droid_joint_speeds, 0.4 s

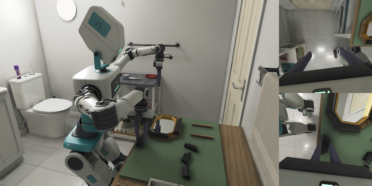R joints 109 57 -102 135 -80 86 -3, 317 -204 55, 0 0 -100, 98 -19 0, 29. L joints 141 69 -121 105 -69 103 -147, 390 380 182, 0 0 -100, 0 -100 0, 124. Torso joints 271. Base. Camera 422 -1058 642, -12 93 -36, 99 12 -1

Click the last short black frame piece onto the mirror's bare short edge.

[0.17, -0.68, 0.13, -0.49, 0.33, 0.02, 0.97, 1.00, 0.00, 0.00, 0.00, 0.01, 0.00, 0.00, 0.00, 0.03, 0.002, 0.000, 0.000, 0.000]
